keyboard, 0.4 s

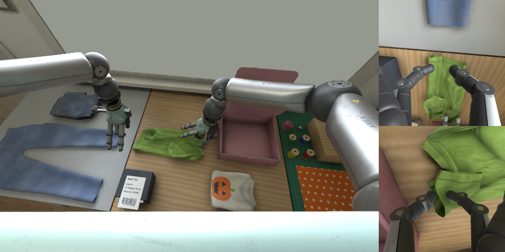R 64 710 388, -12 99 2, -98 -12 16, 17, tips 0 -19 144, 23 101 130, 0 15 145, -23 101 130. L -277 636 387, -2 100 -8, 15 8 99, 25, tips 0 22 145, 23 -103 129, 0 -21 146, -23 -101 130. Base. Head 0 57. Camera 747, 0 84 54, 100 0 0

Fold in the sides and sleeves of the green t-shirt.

R> a3 w1 x4 thumb 0 2 1 index 0 3 -1 middle 0 0 2 ring 0 1 -2
